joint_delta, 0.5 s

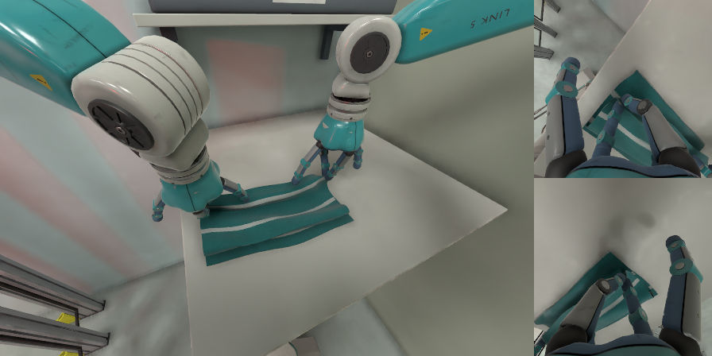R joints 73 43 -89 98 -102 69 58, 434 -167 50, 0 0 -100, -97 -23 0, 0, tips 0 -5 125, 76 0 121, 0 5 127, -75 0 122. L joints 83 27 -104 111 -122 71 122, 373 83 42, 27 8 -96, 94 18 28, 0, tips 0 7 126, 76 0 122, 0 -5 127, -75 0 122. Torso joints 496. Base. Head -6 42. Camera 160 -9 296, 74 -8 -67, -10 -99 0

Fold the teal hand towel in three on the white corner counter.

Rt500532474i500500500m500455459r500500500 L500500500500500500500546t500523498i520500487m500472497r481500488 B500500500
